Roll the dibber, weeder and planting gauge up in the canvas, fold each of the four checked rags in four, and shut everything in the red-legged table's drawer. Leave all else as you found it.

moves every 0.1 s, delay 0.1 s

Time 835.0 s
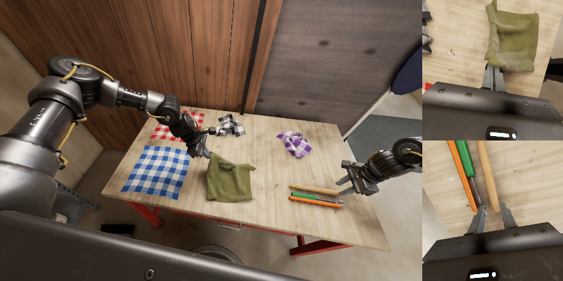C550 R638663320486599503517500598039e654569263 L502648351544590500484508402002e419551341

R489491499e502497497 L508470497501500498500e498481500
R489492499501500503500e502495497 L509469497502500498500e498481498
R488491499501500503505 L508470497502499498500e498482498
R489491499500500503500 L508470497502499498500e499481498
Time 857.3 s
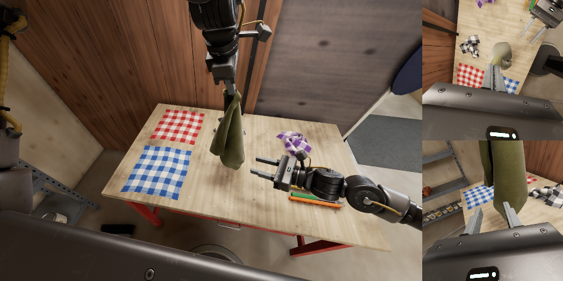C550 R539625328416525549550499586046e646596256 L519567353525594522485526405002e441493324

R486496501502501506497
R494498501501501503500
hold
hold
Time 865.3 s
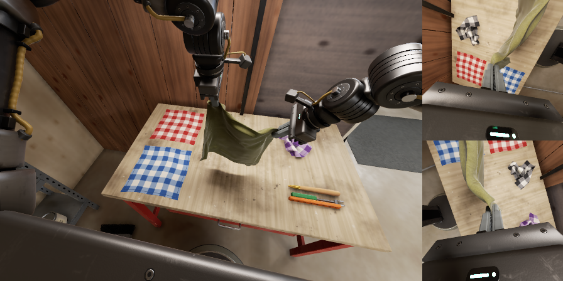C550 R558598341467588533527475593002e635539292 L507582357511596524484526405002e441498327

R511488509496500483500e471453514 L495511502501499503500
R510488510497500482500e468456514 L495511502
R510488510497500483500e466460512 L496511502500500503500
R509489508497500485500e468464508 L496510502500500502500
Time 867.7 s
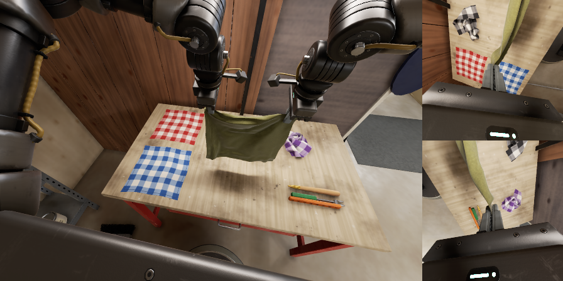C550 R565590347505597526517474595002e612510299 L504590358505596526482526405002e444501330

hold
R499501497499500500500 L499501497499499500500
R499502492e499494497 L498502492498499501500
R498504485497500501500e499489494 L497504485497500501500
R496504478496500501500e498486492 L496505479496500501500
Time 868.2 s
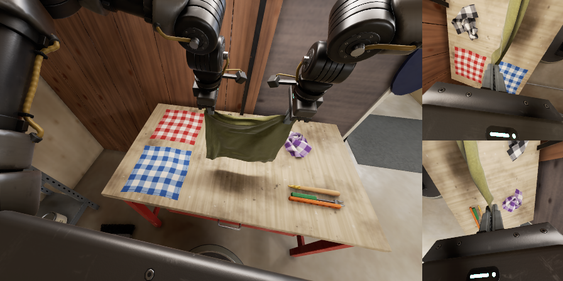C550 R564590345505597525517475595002e612508298 L503590356504597524483524405002e444501329

R495506472495500501500e499487493 L494506473495500501500
R495508468494500501500e501492495 L494507470494500501500
R495509467493500501500 L494508469493500501500
R495509466493500501500 L494510468493500501500e496501500
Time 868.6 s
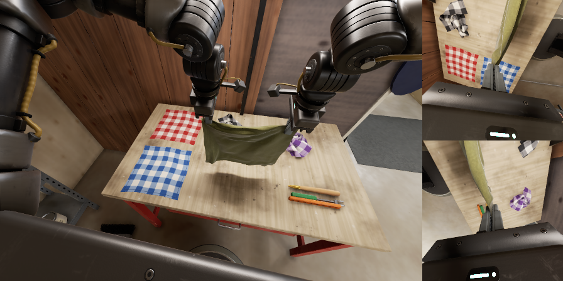C550 R563593334503598517517482597002e612505296 L501593345503598517482518403002e442502330

R495509466493500502500 L493510468493500501500
R495508466493500502500 L493509468493500501500
R494508466493500501500 L494508467493500501500
R494508467493500501500 L494508468493500501500
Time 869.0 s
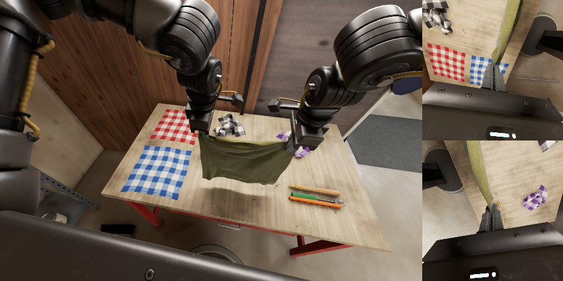C550 R561597320501600508518492598002e614506295 L499597332502600508482508402002e441503330

R494509469494500501500e500502501 L493509470494500501500
R495509471494500501500e500503502 L494509472494500501500
R495509473495500501500e499503503 L495509473495500501500
R496509474496500501500 L495509474496500501500
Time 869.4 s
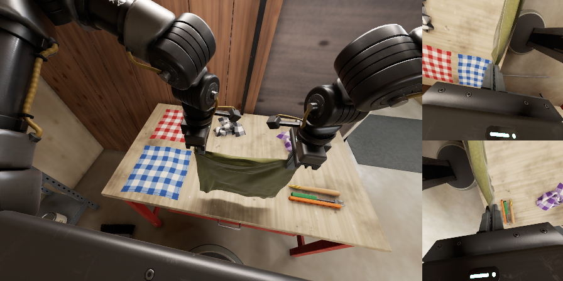C550 R558600307500600500518500598002e614507296 L496600320501600500482500402002e441505332

R496509475497500501500 L495509475497500501500
R496509476497499501500 L496509476497500501500
R496509478497499500500 L496509478e508503501
R496510481498500500500e493502505 L497510481498500500500e507504501
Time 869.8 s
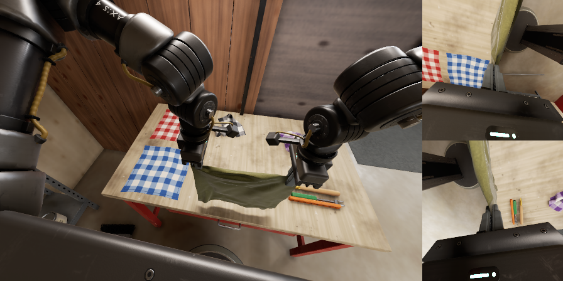C550 R557604297499600496517504598002e613510298 L494604310499600496482496402002e444507333

R497512486498500500500e488491502 L497512487498500500500e506507503
R498514492e484484501 L498514492498500500500
R500516500 L499516500
R501517506 L501518506
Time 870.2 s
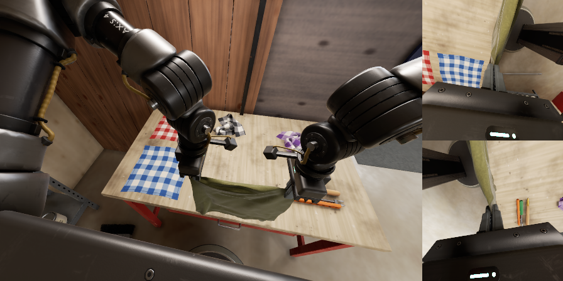C550 R556610292499600494517506598002e607507300 L493609305499600493482493402002e446511335

R502518512 L503518511
R504518515 L504518514501500500500
R504518516501500500500 L503517517
R503517517502500500500 L502517518502500500500
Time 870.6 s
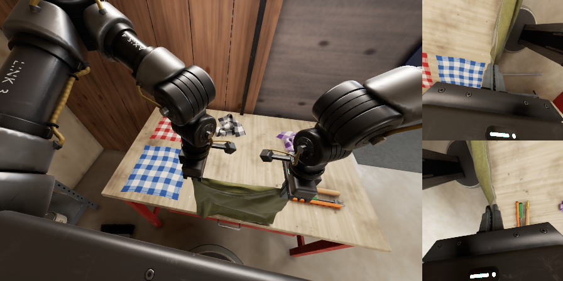C550 R557617297499600493517507598002e608514303 L494617309499600494482494402002e447518337

R502516518 L503516518
R503516519502500500500 L503517519502500500500
R504517519502500500500 L504517519502500499500
R504517519502500500500 L504517519
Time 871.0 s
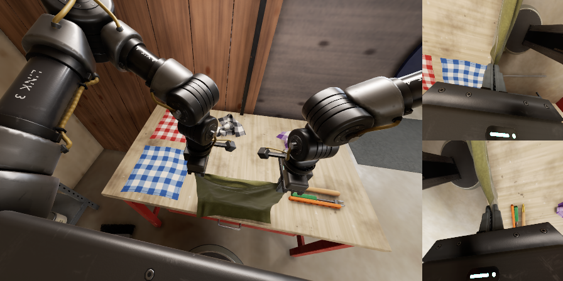C550 R558624304499600496517504598002e610521305 L496624317499600496482496402002e447524340

R504517519502500499500 L504516519502500500500
R503516519502500499500 L503516519502500500500
R503516519502500500500 L503517518
R503516519502500500500 L503517519502500499500e502511502
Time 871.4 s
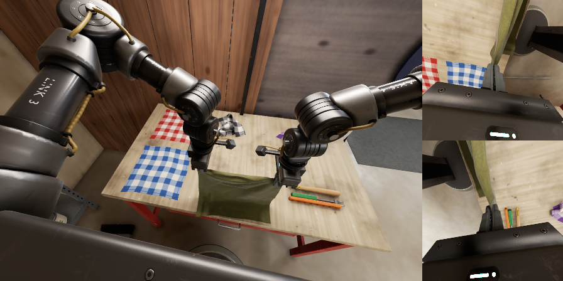C550 R559631312500600498517502598002e609527307 L497631325500600498482498402002e447530341

R504517519e498510504 L503517519
R503517519502500500500 L504516519502500499500
R503517519 L503516519
R503516518502500500500 L503517518502500500500
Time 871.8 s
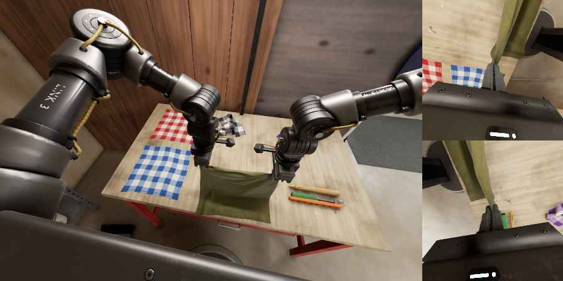C550 R561638320500600500517500599002e608532309 L499638333500600500482500402002e448535342

R503516519502500499500 L504517519
R503517519e499519504 L504517519502500500500
R504517519502500500500e503524502 L504516519
R504516519 L503516519502500499500
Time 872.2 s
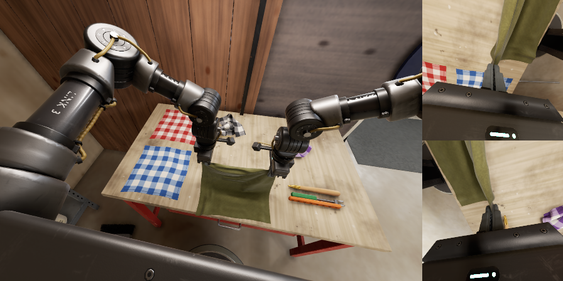C550 R562645328501600502517498598002e608540311 L500645341500600502482502402002e450541343

R504516519 L503516519
R503516519501500500500 L503516519
R503516520502500499500 L504516519501499500500
R503516520 L504516520
